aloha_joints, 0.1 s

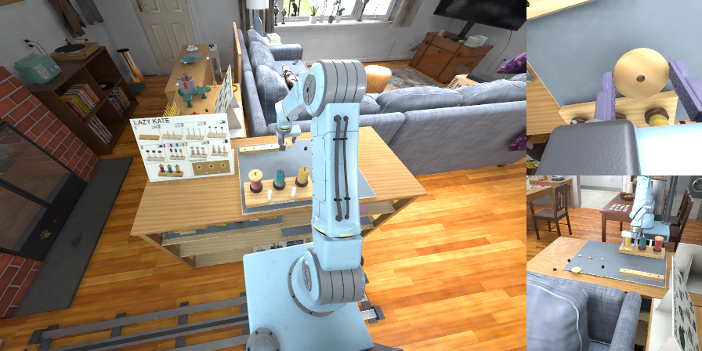R joints 6 38 6 97 -16 38 -5, 634 -25 154, 21 -1 -98, -4 -100 0, 55. Torso joints 536. Base. Head -10 52. Camera 14 172 716, 61 -11 -79, -18 -98 0
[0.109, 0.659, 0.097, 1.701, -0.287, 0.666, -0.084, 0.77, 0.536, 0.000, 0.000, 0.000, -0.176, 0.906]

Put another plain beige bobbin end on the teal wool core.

[0.075, 0.540, 0.093, 1.855, -0.274, 0.631, -0.039, 0.63, 0.536, 0.000, 0.000, 0.000, -0.176, 0.906]
